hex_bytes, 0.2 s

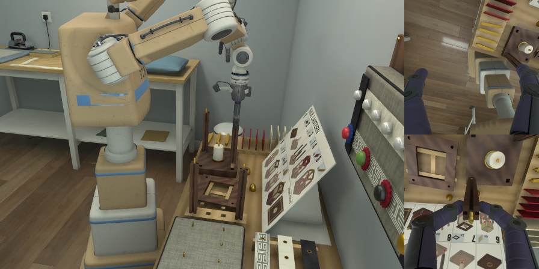R 134 453 1041, 0 100 0, 14 0 99, 16, tips 0 -17 145, 0 15 146. L 101 288 1371, 0 100 0, 15 0 -99, 126, tips 0 75 146, 0 -74 147. Base. Camera 668, 1 43 90, 100 -3 0

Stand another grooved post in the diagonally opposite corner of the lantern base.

7F97FE82E800800800FE5800800800800800800800800800800800800000800800800800800800800800800
